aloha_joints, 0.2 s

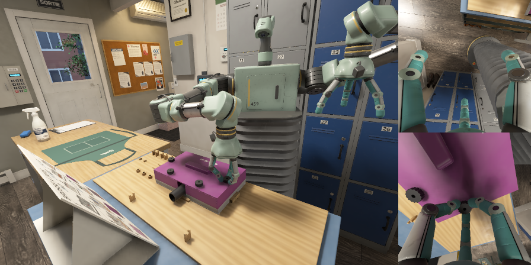R joints 81 32 -80 104 -137 120 112, 485 -136 92, 0 0 -100, -13 99 0, 18, tips 0 -17 146, 16 6 146, -13 11 146. L joints 127 52 -97 127 -97 115 -41, 343 225 287, 0 0 -100, 21 -98 0, 142, tips 0 82 147, 71 -41 147, -71 -41 147. Torso joints 370. Base. Camera 1006 -72 445, -91 -25 -34, -24 97 -7
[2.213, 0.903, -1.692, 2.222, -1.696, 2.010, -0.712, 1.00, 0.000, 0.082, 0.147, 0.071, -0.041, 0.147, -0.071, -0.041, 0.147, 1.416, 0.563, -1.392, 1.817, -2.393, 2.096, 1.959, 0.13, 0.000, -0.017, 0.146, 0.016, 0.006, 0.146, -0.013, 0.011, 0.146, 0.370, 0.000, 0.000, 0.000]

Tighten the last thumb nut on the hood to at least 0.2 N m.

[2.213, 0.903, -1.693, 2.222, -1.697, 2.010, -0.712, 1.00, 0.000, 0.082, 0.147, 0.071, -0.041, 0.147, -0.071, -0.041, 0.147, 1.417, 0.562, -1.390, 1.817, -2.394, 2.098, 1.966, 0.03, 0.001, 0.004, 0.135, -0.015, 0.000, 0.128, 0.005, -0.013, 0.129, 0.370, 0.000, 0.000, 0.000]
